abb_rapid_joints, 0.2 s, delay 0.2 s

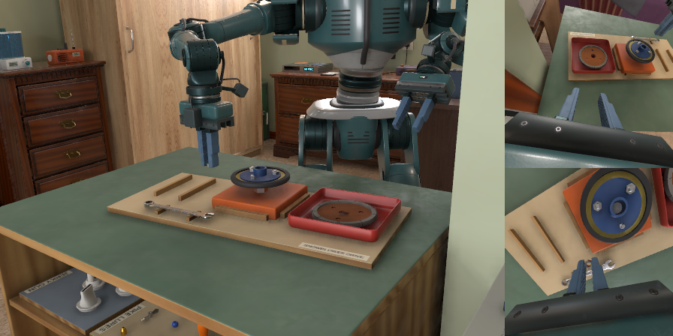R joints 74 48 -76 70 -100 87 -122, 551 -353 113, 0 1 -100, 60 80 1, 12. L joints 47 43 -63 128 37 -66 -143, 445 57 158, 55 -45 -70, -63 -77 -1, 36. Torso joints 400. Base. Camera 1516 -157 396, -95 -11 -30, -10 99 -4
T_ROB_R: MoveAbsJ [73.7,47.8,-76.3,70.1,-100.0,87.4,-121.7], vmax, fine, tool0;
T_ROB_R: g_MoveTo 12.2;
T_ROB_L: MoveAbsJ [47.5,43.1,-63.2,127.8,36.7,-66.5,-143.1], vmax, fine, tool0;
T_ROB_L: g_MoveTo 36.0;
Set_torso [400.2];
Set_base [0.0,0.0,0.0];

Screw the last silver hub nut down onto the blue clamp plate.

T_ROB_R: MoveAbsJ [75.1,39.9,-77.8,71.0,-100.9,88.5,-132.6], vmax, fine, tool0;
T_ROB_R: g_MoveTo 7.5;
